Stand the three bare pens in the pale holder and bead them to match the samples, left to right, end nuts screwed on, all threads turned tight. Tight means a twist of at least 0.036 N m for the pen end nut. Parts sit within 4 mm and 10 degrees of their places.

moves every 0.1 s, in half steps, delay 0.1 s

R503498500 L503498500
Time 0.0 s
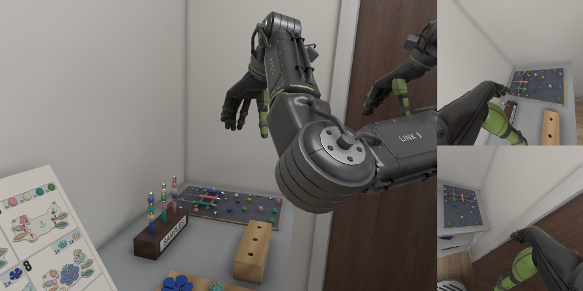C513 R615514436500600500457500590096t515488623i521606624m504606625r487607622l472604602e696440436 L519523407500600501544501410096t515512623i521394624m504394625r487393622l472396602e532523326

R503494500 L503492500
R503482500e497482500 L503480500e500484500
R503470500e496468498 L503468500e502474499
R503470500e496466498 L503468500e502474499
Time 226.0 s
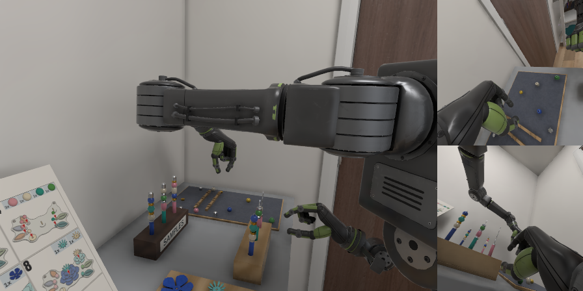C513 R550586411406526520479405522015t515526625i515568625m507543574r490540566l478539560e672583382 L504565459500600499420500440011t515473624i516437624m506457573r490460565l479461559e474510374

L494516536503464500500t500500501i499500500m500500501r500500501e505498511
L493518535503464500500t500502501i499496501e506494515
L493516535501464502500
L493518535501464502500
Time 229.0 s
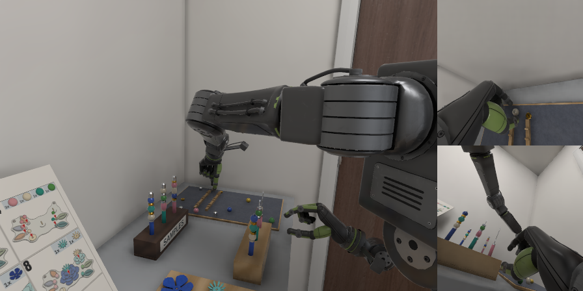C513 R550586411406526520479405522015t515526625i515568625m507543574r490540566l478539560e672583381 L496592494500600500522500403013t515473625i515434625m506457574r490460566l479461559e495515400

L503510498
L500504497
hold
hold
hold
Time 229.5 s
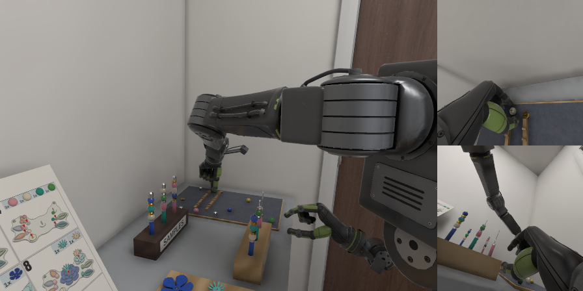C513 R550586411406526520479405522015t515526625i515568625m507543574r490540566l478539560e672583381 L496595494500600500522500403013t515473625i515434625m506457574r490460566l479461559e496517401

L503496498t499494500i500504500
L503494498e504492505
Lt500494500i500505500
Lt500495500i500505500
Lt500495500i500505500
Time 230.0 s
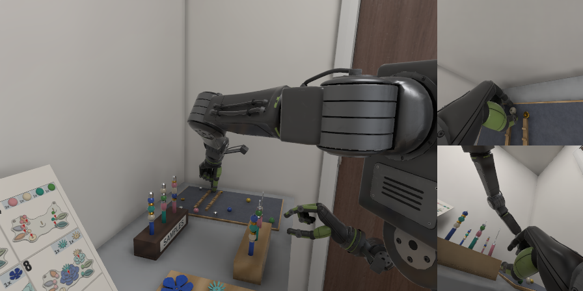C513 R550586411406526520479405522015t515526625i515568625m507543574r490540566l478539560e672583382 L496595494500600500522500403006t515468625i515437625m506457574r490460566l479461559e496516401

Lt500497500i500501500
Lt501496498i501504498m500500499r500500499
Lt501494498i501506498m500500497r500500497l500500498
Lt501493498i501508498
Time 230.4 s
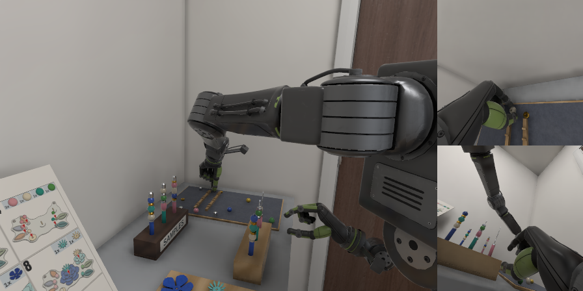C513 R550586411406526520479405522015t515526625i515568625m507543574r490540566l478539560e672583381 L496595494500600500522500403003t515466625i515439626m506457574r490460566l479461559e496516401

Lm500500497r500500497l501500497
L503490498m500500497r500500497
L503484498i501506498m500500497l501499498
L500474497
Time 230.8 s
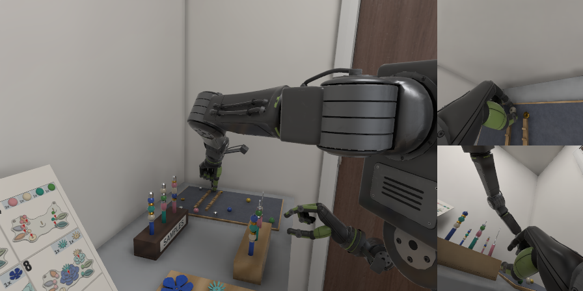C513 R550586411406526520479405522015t515526625i515568625m507543574r490540566l478539560e672583381 L496594494500600500522500403002t515466625i516440626m506456570r490460562l479461556e496516401

L504470495500502500500m500500497r500499498l500499498
L508470480500510500500
L513472463500522500500
L516470451500530500500
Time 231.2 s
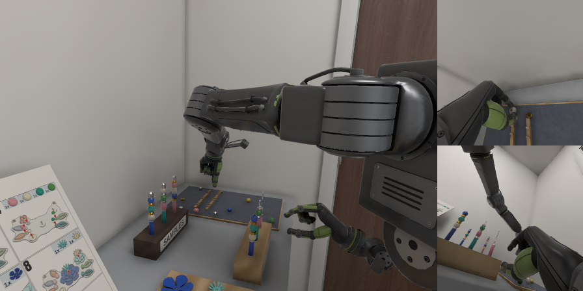C513 R550586411406526520479405522015t515526625i515568625m507543574r490540566l478539560e672583381 L497589493500600500519500402003t515466625i516440625m506456567r490459560l479459554e493512399

L517466445499534498500
L518468443499536498500
L519468442499538498500e464484450
L519468442499538498500
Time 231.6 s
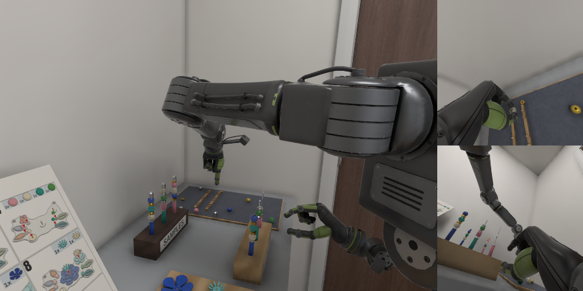C513 R550586411406526520479405522015t515526625i515568625m507543574r490540566l478539560e672583382 L500582482500600500495500400002t515466625i516440625m506456567r490459560l479459554e483508388

L521468443500536500500
L521470443500536500500
L519468442499536498500
L519468442499536498500
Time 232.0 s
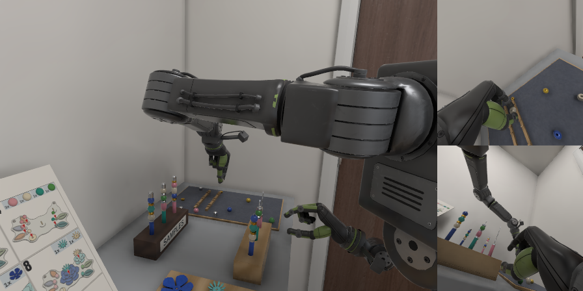C513 R550586411406526520479405522015t515526625i515568625m507543574r490540566l478539560e672583382 L504576469500600501468501405002t515466625i516440625m506456567r490459560l479459554e476506378

L519470442499538498500
L519472442497538500500
L521472443497536500500e487494465
L521472443499536498500e489492468
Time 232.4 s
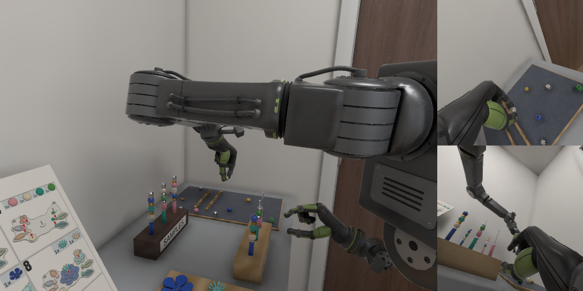C513 R550586411406526520479405522015t515526625i515568625m507543574r490540566l478539560e672583382 L507571458500600501446500416002t515466625i516440625m506456567r490459560l479459554e471506368

L519472442499536498500
L520476439497536500500
L519472442500536500500
L519474442499536498500
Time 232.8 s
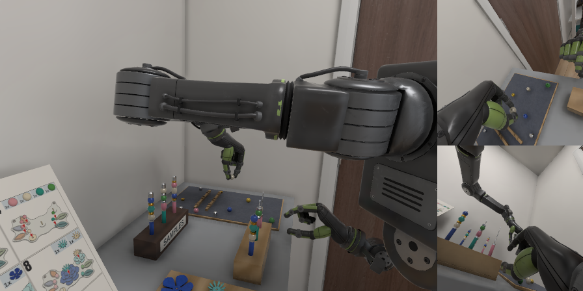C513 R550586411406526520479405522015t515526625i515568625m507543574r490540566l478539560e672583382 L511565444500600500423500436002t515466625i516440625m506456567r490459560l479459554e469506361

L519476442497536500500
L521478440497536500500
L520478439500536500500
L520478439500536500500
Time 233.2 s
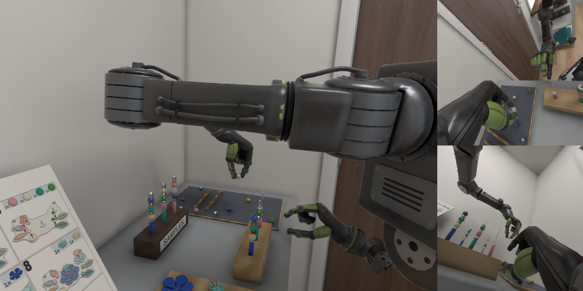C513 R550586411406526520479405522015t515526625i515568625m507543574r490540566l478539560e672583382 L515560433500600500410500456002t515466625i516440625m506456567r490459560l479459554e467506355

L520478439497536500500e498490484
L519480442497536500500
L519482442499536498500
L520486439499536498500
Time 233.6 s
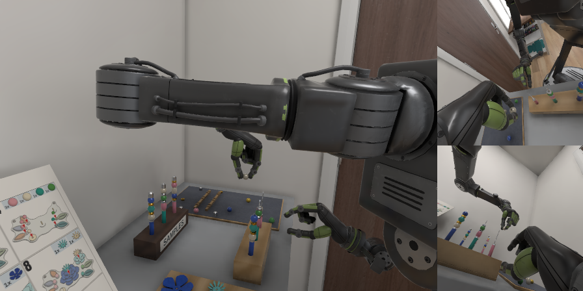C513 R550586411406526520479405522015t515526625i515568625m507543574r490540566l478539560e672583382 L519555418500600500401500486002t515466625i516440625m506456567r490459560l479459554e467505350

L521492438498536501500
L521496438498536501500
L520500439500534500500
L516500451499528498500
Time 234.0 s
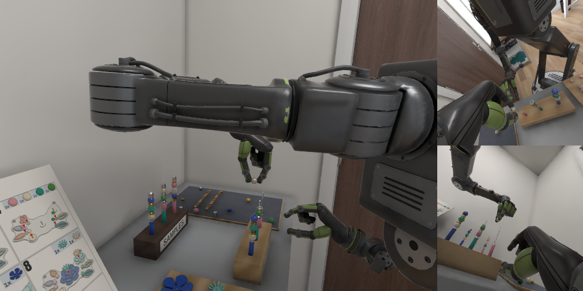C513 R550586411406526520479405522015t515526625i515568625m507543574r490540566l478539560e672583382 L523554407500600500401500510002t515466625i516440625m506456567r490459560l479459554e466505347

L513500463497520500500
L509500481498510501500
hold
hold
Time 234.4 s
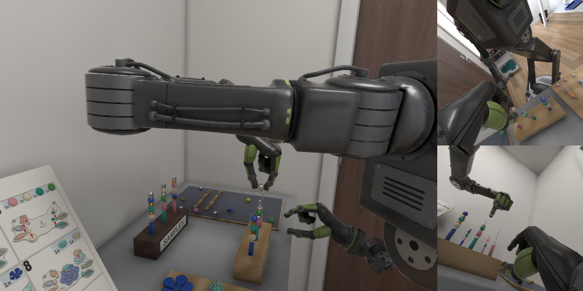C513 R550586411406526520479405522015t515526625i515568625m507543574r490540566l478539560e672583382 L525554397500600500404500529002t515466625i516440625m506456567r490459560l479459554e466506345

hold
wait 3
L503498500
hold
hold
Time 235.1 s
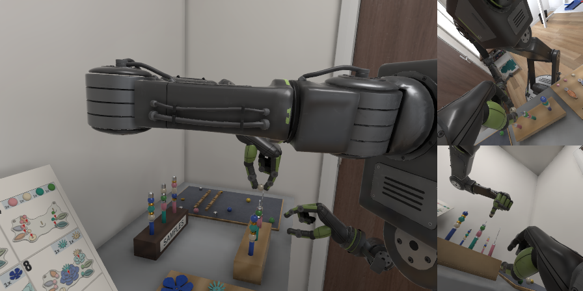C513 R550586411406526520479405522015t515526625i515568625m507543574r490540566l478539560e672583382 L525555397500600500404500529002t515466625i516440625m506456567r490459560l479459554e466506345

hold
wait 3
L501510494
L500520490
L500520490
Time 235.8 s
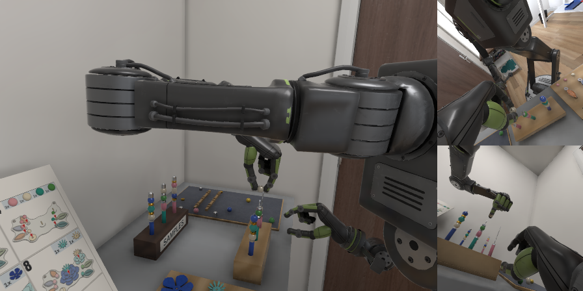C513 R550586411406526520479405522015t515526625i515568625m507543574r490540566l478539560e672583382 L525556397500600500404500529002t515466625i516440625m506456567r490459560l479459554e466506345

L501514494
L502512499
L503510500
hold
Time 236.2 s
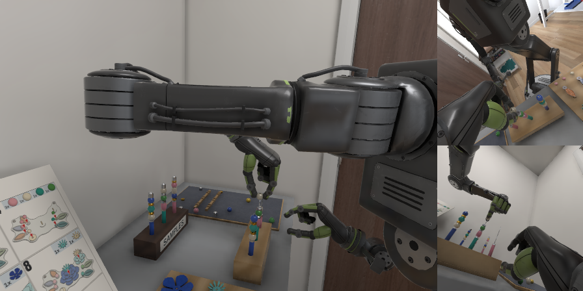C513 R550586411406526520479405522015t515526625i515568625m507543574r490540566l478539560e672583382 L525560396500600500404500529002t515466625i516440625m506456567r490459560l479459554e466507344

hold
hold
L502504499
L502510499
L503512498
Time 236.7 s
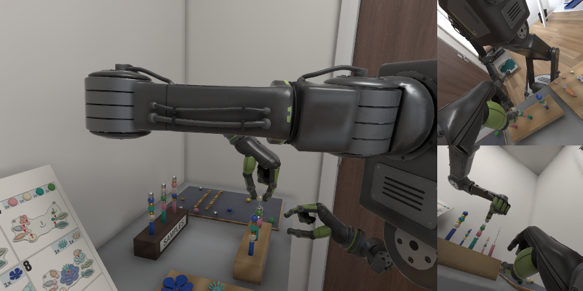C513 R550586411406526520479405522015t515526625i515568625m507543574r490540566l478539560e672583382 L525561396500600500404500529002t515466625i516440625m506456567r490459560l479459554e466507344

L503510498
L502506499
L502504499
hold
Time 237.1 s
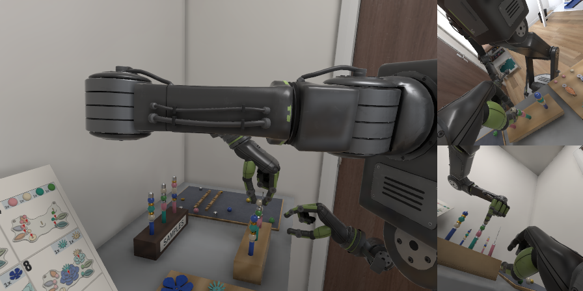C513 R550586411406526520479405522015t515526625i515568625m507543574r490540566l478539560e672583382 L525564396500600500404500529002t515466625i516440625m506456567r490459560l479459554e466508344

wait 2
Lt500496499i500503499
L502496499t500499500i500501500
Lt500502500i500498500
Lt500504500i500496500
Lt500508500i499493500m500500502r500500502l500501501
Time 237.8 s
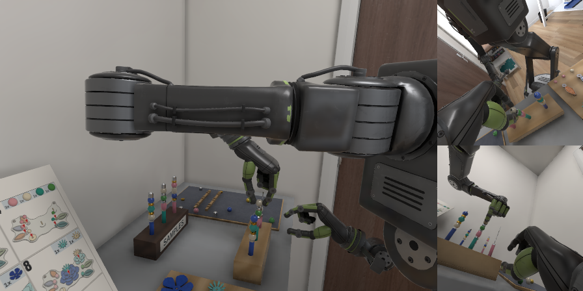C513 R550586411406526520479405522015t515526625i515568625m507543574r490540566l478539560e672583382 L525564396500600500404500529005t515467625i516438626m506456567r490459560l479459554e466508344

Li499494500m500501503r500500504l500502503
Lt500504500i499497500m500502504r500500504
Lm500501504r500500504l501501503
Li500501500m500500502
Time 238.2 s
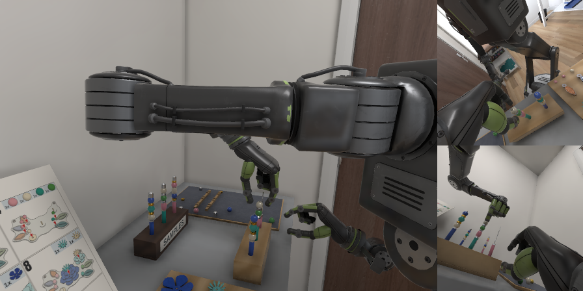C513 R550586411406526520479405522015t515526625i515568625m507543574r490540566l478539560e672583382 L525564396500600500404500529014t515474625i515432625m506458570r490459563l479461557e466508344

Lm500500502l500500502
Lm500499502r500500501
hold
L503494498l500500501
L503486498m500499501
L502476499
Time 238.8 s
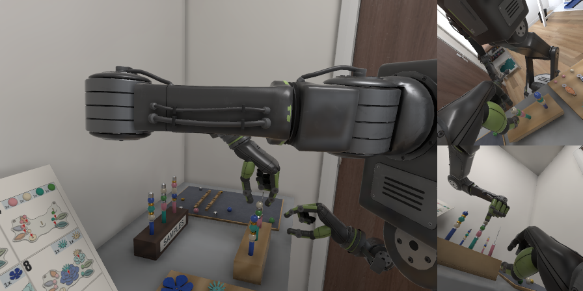C513 R550586411406526520479405522015t515526625i515568625m507543574r490540566l478539560e672583382 L525564396500600500404500529014t515474625i515433626m507457573r490460566l478461559e466508344

L502462499
L502460499
L503470498
L504482499
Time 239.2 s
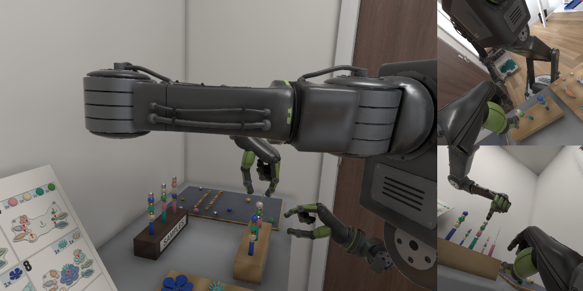C513 R550586411406526520479405522015t515526625i515568625m507543574r490540566l478539560e672583382 L525557396500600500404500529014t515474625i515433626m507457574r490460566l478461560e466507343

L503492500
hold
hold
hold
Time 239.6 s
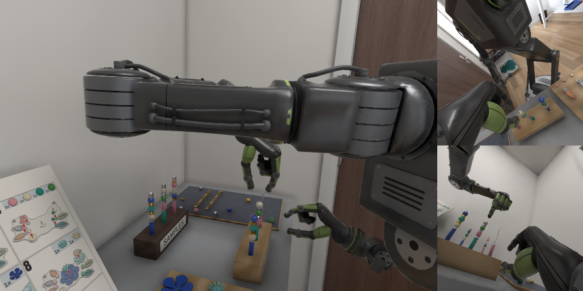C513 R550586411406526520479405522015t515526625i515568625m507543574r490540566l478539560e672583382 L525555396500600500404500529014t515474625i515433626m507457574r490460566l478461560e466507344

Li500498501
Lt500509501i499489502
Lt500522501i500476501
Lt500531499i500469498
Lt501529497i501473496
Lt501519497
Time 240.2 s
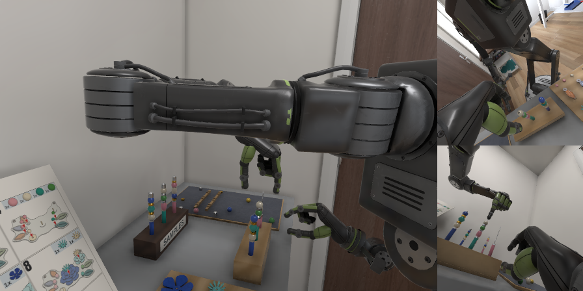C513 R550586411406526520479405522015t515526625i515568625m507543574r490540566l478539560e672583382 L525555396500600500404500529045t515493626i515410627m507456574r490460566l478461560e466507344

Lt500510498
hold
hold
hold
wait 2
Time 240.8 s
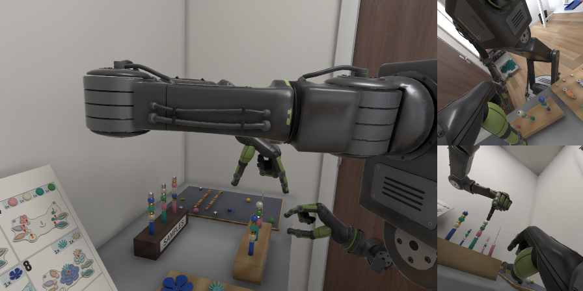C513 R550586411406526520479405522015t515526625i515568625m507543574r490540566l478539560e672583382 L525555396500600500404500529072t515513623i515395624m507456574r490460566l478461560e466507344

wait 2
L499498513500488500500t500497501i500503501
L496500528500476500500t500488502i500518498e500494497
L494502536500470500500i500518497e500492500
L492502540500466500500t500488500i500514492
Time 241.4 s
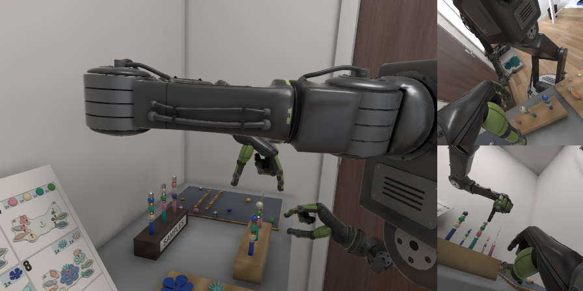C513 R550586411406526520479405522015t515526625i515568625m507543574r490540566l478539560e672583382 L524555400500600499402500517059t515506625i515407624m507456574r490460566l478461560e466506344

L493502542501464502500t500491496i501512484
L493502542503464500500t500491491i501511487
L493504542502464499500t501488483i501510492
L492506540500464500500t501490485i501510498
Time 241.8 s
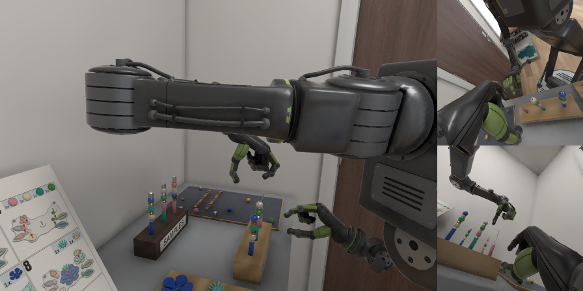C513 R550586411406526520479405522015t515526625i515568625m507543574r490540566l478539560e672583382 L522556409500600500400500494039t515494621i516423609m507456574r490460566l478461560e466506344

L492508540501464502500t501489490
L493510542501464502500t501489497
L495512541501466502500t501488499i500504500
L494512539503466500500t499500500i500502500
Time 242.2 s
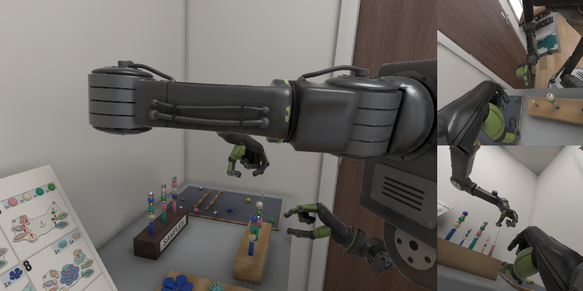C513 R550586411406526520479405522015t515526625i515568625m507543574r490540566l478539560e672583382 L520559419500600499407500464018t517478607i517432607m507456574r490460566l478461560e466506346

L492510540502464499500t500502500
L492510540500464500500t501500500i500501500
L494512539501464502500t501497500
L494512539501464502500t500495499e502492513
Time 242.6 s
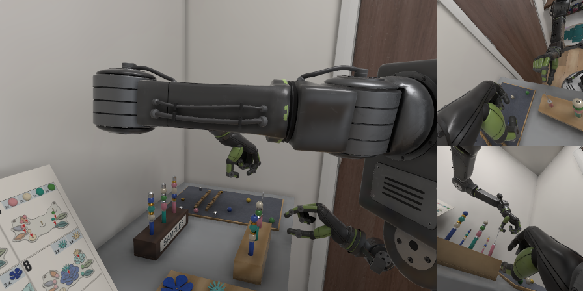C513 R550586411406526520479405522015t515526625i515568625m507543574r490540566l478539560e672583382 L517562429501600499420500440016t517476607i517434608m507456574r490460566l478461560e466507349

L494512539501464502500t499499500i500501500
L493512542503464500500t500497499i501503499m500500498r500500498l501499498
L494514539500464500500t500499500i500501500m499500500r499500500l501500500
L494514539500464500500t500497499i500503499m500500499r500500498l500499499
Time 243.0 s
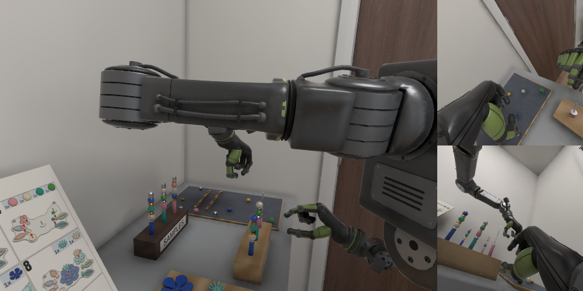C513 R550586411406526520479405522015t515526625i515568625m507543574r490540566l478539560e672583382 L515565438501600500439500420011t517472606i518436607m507456573r490459565l479461559e467506353

L494512539501464502500t500499501i499498501m500500502r500500501l500500501
L494514539501464502500m500500501
L494514539501464502500
L493514537501464502500
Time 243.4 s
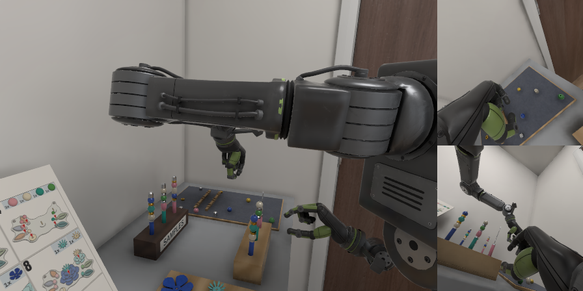C513 R550586411406526520479405522015t515526625i515568625m507543574r490540566l478539560e672583382 L513569447501600500463500407010t517471607i517435608m506457574r490460566l479461559e468506359

L493516537503462500500e511500536
L494516539503462500500e514502539
L492516540501464502500e516502543
L493518537500464500500
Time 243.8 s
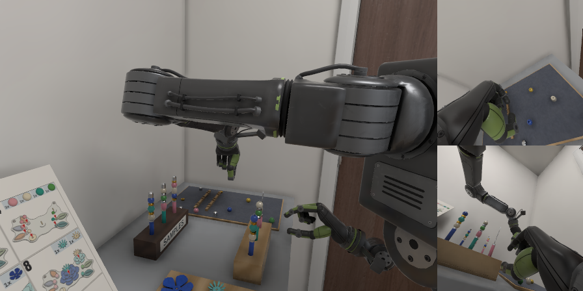C513 R549586411406526520479405522015t515526625i515568625m507543574r490540566l478539560e672583382 L511573456501600500490500400010t517471607i517435608m506457574r490460566l479461559e471506367

L494514539500464500500
L493516537501464502500
L494518536501464502500
L494518536501464502500
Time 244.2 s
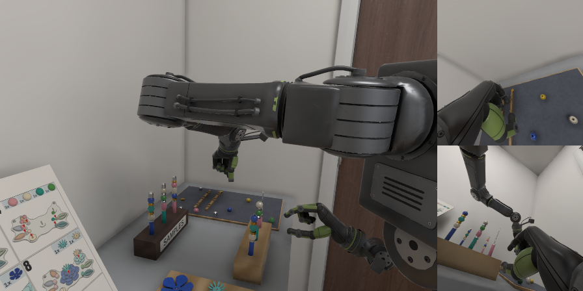C513 R550586411406526520479405522015t515526625i515568625m507543574r490540566l478539560e672583382 L509577465501600500517500402010t517471607i517435608m506457574r490460566l479461559e475508376

L495518538501464502500
L494518539500464500500
L493518537500464500500
L494518536501464502500e538510549
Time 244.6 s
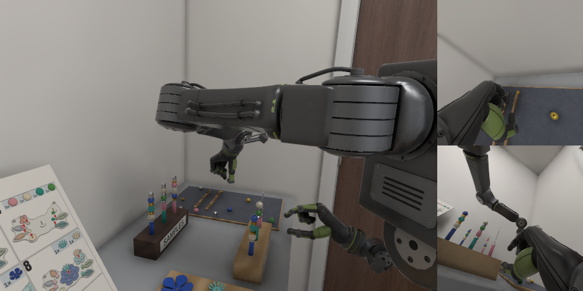C513 R550586411406526520479405522015t515526625i515568625m507543574r490540566l478539560e672583382 L507582473501600500543499410010t517471607i517435608m506457574r490460566l479461559e481511385

Re500500500 L494518536501464502500
L493516537501464502500
L494516539501464502500
L494522536498466501500
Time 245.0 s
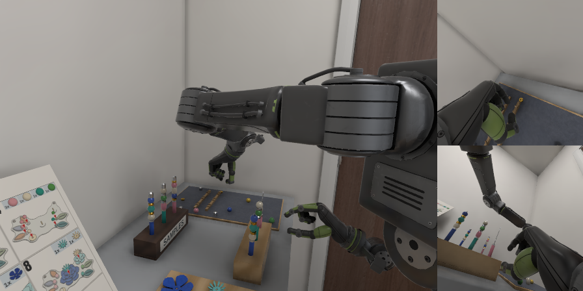C513 R550586411406526520479405522015t515526625i515568625m507543574r490540566l478539560e672583381 L505586482501600500567500425010t517471607i517435608m506457574r490460566l479461559e490513395

L496514528500472500500
L498508518501480502500
L500502507501490502500
hold
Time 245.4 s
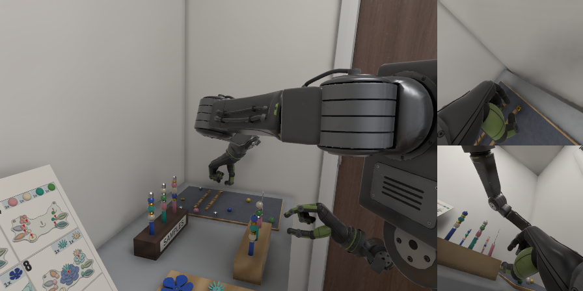C513 R550586411406526520479405522015t515526625i515568625m507543574r490540566l478539560e672583381 L504590488501600500579499439010t517471607i517435608m506457574r490460566l479461559e499518403

L500498497
hold
hold
hold
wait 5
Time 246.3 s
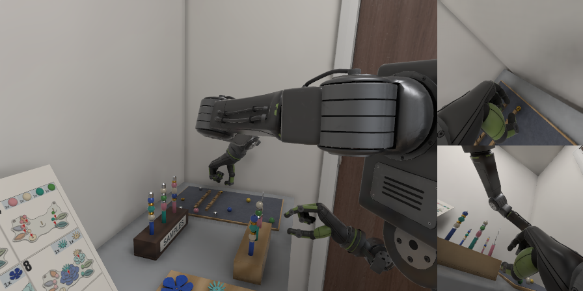C513 R550586411406526520479405522015t515526625i515568625m507543574r490540566l478539560e672583381 L504590488500600500579500439010t517471607i517435608m506457574r490460566l479461559e500518403

L500496497
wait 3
L496520508500498500500
L492540516
L495542511
